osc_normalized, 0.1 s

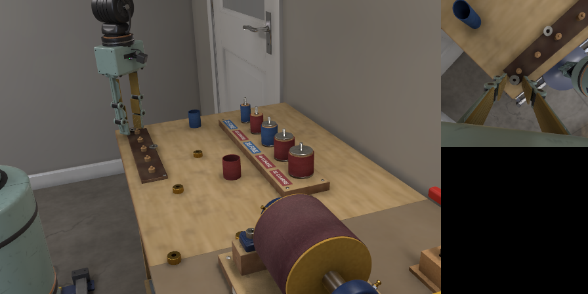R 362 -399 833, 0 0 -100, -64 77 0, 47. Base. Camera -929 -314 1300, 88 -24 -41, -29 -95 -6

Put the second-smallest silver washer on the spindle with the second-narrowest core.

[0.000, 0.000, 0.000, 0.000, 0.000, 0.000, 0.58, 0.000, 0.000, 0.000]
